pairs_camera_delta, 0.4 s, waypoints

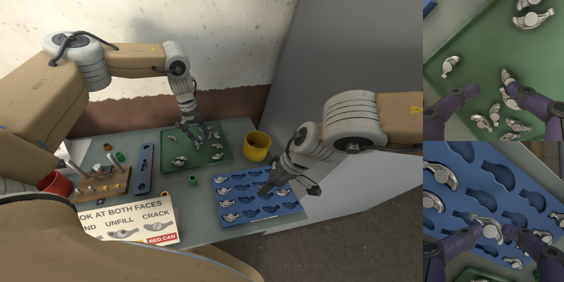R 167 146 477, -16 61 77, -72 47 -52, 19, tips 0 -19 146, 0 16 146. L -54 -9 623, 17 73 67, -91 -14 38, 30, tips 0 24 146, 0 -23 146. Base. Head 25 47. Camera 1347, 0 -68 -73

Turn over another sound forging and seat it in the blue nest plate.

R: position x=+6 y=+12 z=+10 rotation rx=-3.9 ry=+4.0 rz=-9.9 grip=-15 thumb thumb_x=+0 thumb_y=+4 thumb_z=-1 index index_x=+0 index_y=-7 index_z=-2 | L: position x=-8 y=-1 z=+28 rotation rx=+3.3 ry=-16.2 rz=-2.9 grip=+1 index index_x=+0 index_y=+0 index_z=+0 | base forward=+0 left=+0 turn_left=-0.1 | head pan=-0.2 tilt=+0.0
